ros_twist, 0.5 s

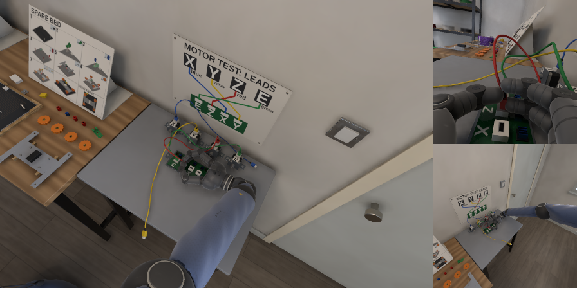R 874 -325 42, 4 99 -12, 100 -3 8, 0, tips 0 -13 159, 15 4 159, -15 11 161. Base. Camera 493 -522 838, 54 12 -83, 43 -89 15

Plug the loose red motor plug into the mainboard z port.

twist: {linear: {x: 0.006, y: -0.001, z: 0.015}, angular: {x: 0.00, y: 0.00, z: 0.00}}
gripper: {position: 0.000}
thumb: {thumb_x: 0.000, thumb_y: -0.033, thumb_z: 0.020}
index: {index_x: 0.000, index_y: 0.039, index_z: 0.016}
middle: {middle_x: 0.000, middle_y: 0.034, middle_z: 0.014}
cmd_vel: {linear: {x: 0.000, y: 0.000}, angular: {z: 0.000}}
